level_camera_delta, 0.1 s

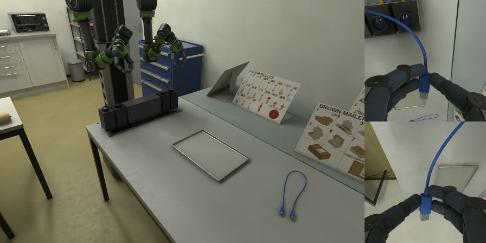R -305 381 1181, 36 81 -47, 73 7 68, 8, tips 0 -13 144, 12 12 146, -12 13 146. L -7 416 1451, 19 96 -19, 88 -8 48, 7, tips 0 13 144, 12 -9 146, -12 -13 146. Base. Camera 1479, 1 51 86, 100 -3 0

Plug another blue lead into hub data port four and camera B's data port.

R500500500500500500492t500512495i500489496m500489496 L500500500500500500493t500487494i500511495m500512495 B464485509
